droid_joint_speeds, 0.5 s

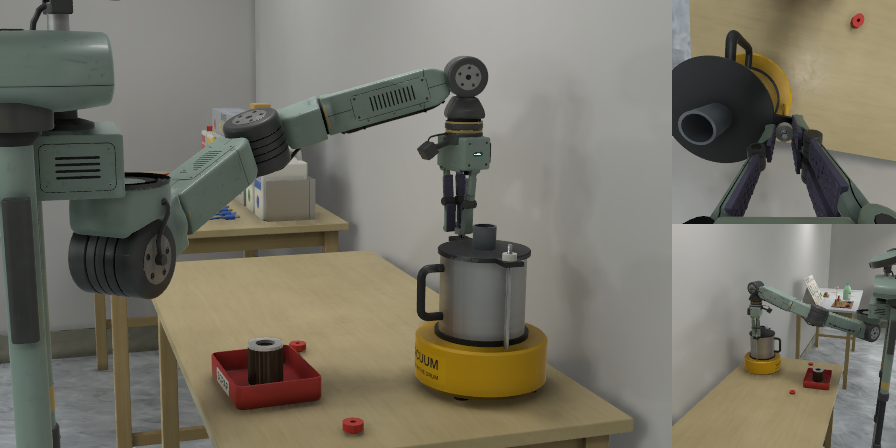R joints -52 109 82 64 76 106 154, 802 190 255, 0 0 -100, -20 98 0, 19. Torso joints 612. Base. Camera 153 -1314 557, 27 95 -19, 96 -27 0

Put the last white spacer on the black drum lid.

[-0.01, -0.02, 0.01, 0.03, 0.01, -0.02, -0.01, 0.89, 0.000, 0.000, 0.000, 0.000]
